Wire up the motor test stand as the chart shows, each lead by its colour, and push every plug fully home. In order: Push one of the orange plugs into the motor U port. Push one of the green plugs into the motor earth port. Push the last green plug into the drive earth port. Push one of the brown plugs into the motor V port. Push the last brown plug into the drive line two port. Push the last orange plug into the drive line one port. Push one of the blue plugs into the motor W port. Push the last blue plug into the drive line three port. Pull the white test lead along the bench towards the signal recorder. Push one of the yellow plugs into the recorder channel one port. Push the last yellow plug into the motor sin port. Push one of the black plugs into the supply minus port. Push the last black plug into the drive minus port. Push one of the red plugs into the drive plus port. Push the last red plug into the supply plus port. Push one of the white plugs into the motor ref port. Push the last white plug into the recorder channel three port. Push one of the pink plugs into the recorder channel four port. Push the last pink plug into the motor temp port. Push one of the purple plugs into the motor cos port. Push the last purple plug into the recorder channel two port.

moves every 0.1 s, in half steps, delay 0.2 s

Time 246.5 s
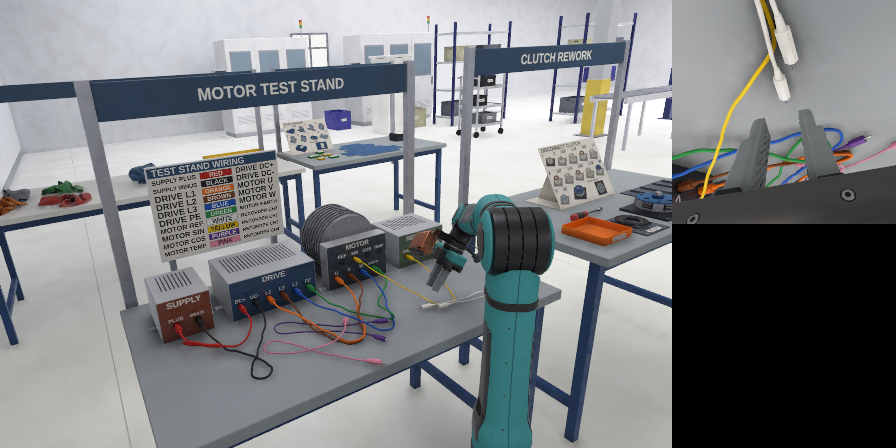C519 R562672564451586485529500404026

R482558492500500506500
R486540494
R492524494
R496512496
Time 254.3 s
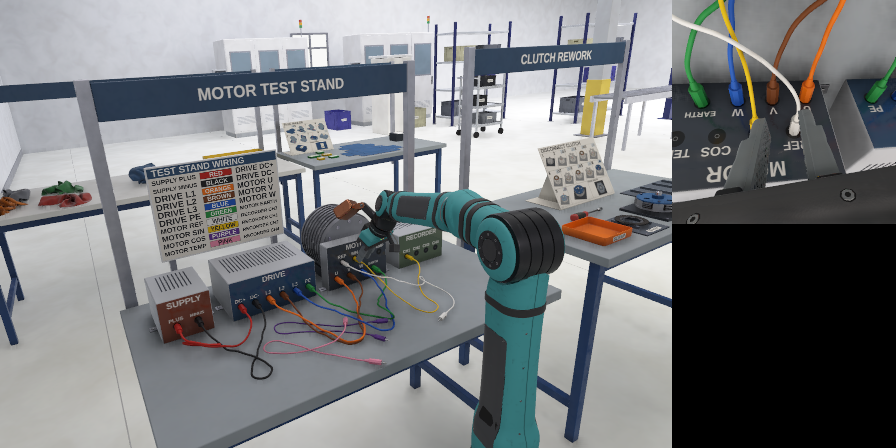C519 R511655588462585537431501427026

R599498436497426497500
R600498435496428496500
R602498434498428494500
R602498434498428494500
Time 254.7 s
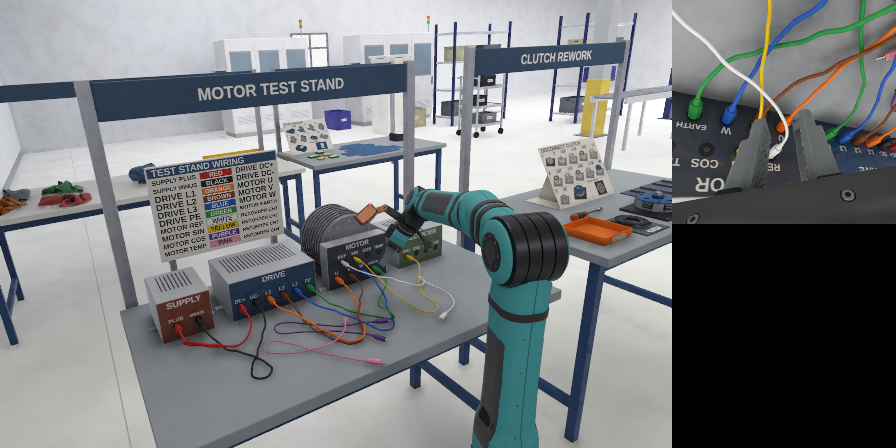C519 R528654577451586516470501405026

R602498434498428494500
R602500434498428494500
R602504434498426494500
R596516439498426494500
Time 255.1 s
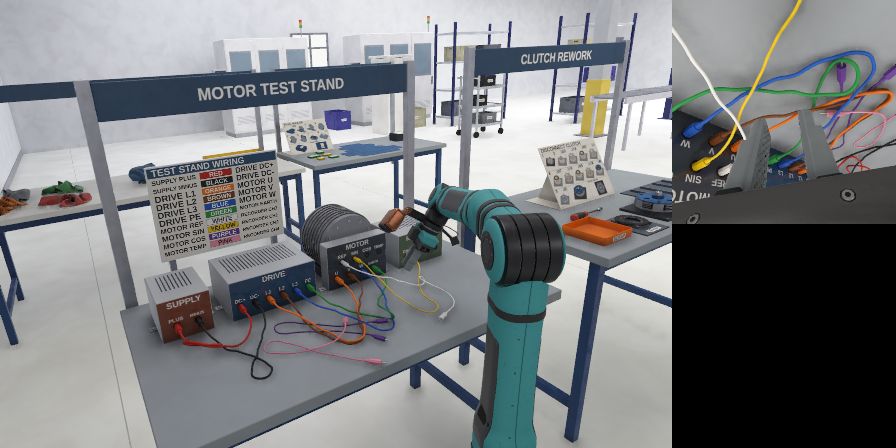C519 R545654566451587496511501401026

R587534444499428496500
R574558453500428494500
R562574461500432494500
R546572470500444494500
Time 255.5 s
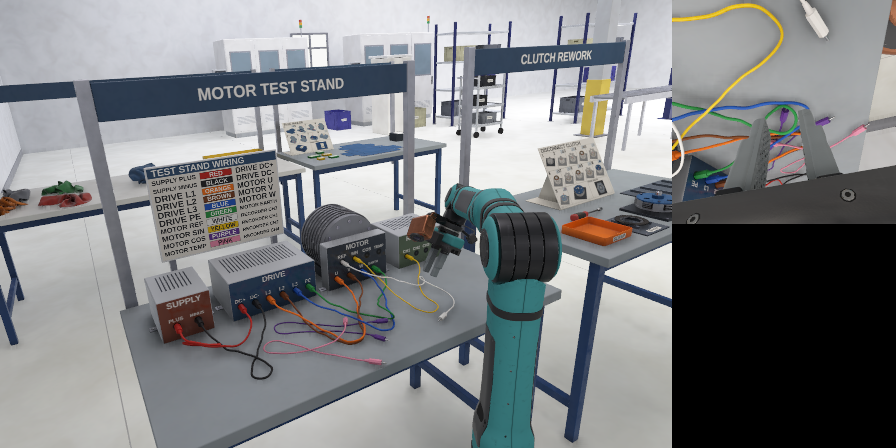C519 R560657556458588477550501413026

R534556478499458496500
R521534487499474496500
hold
hold
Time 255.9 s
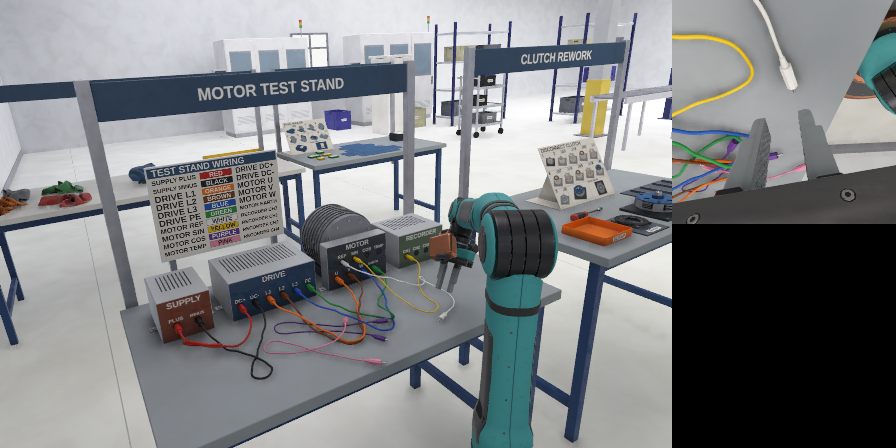C519 R568667551468589467574501432026

R500500497
hold
hold
hold
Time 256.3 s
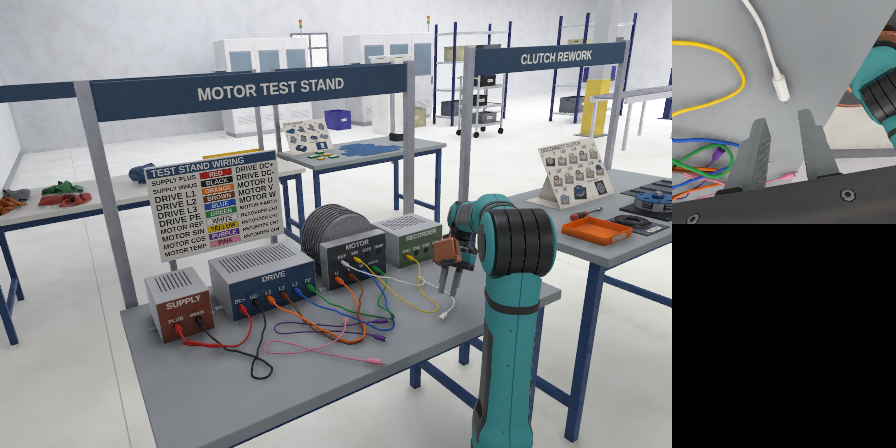C519 R570670550473589464579499439026

hold
R499498496
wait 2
R495512494500500503500
R492526488498498504500
R486548481495498507500
R483562478494498505500
R484566479
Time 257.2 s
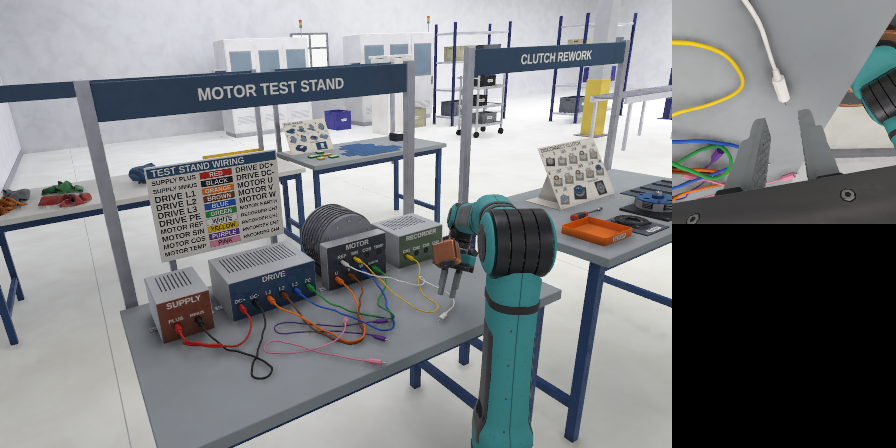C519 R570672550472589463579500439026

R488558484
R494542490499500501500
R496526493
hold
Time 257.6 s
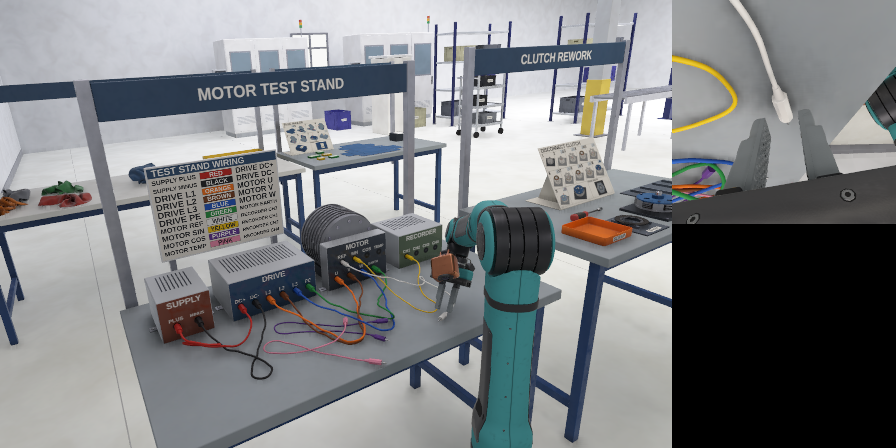C519 R567682547470587461580500440026

hold
hold
R500498497500500500474
hold
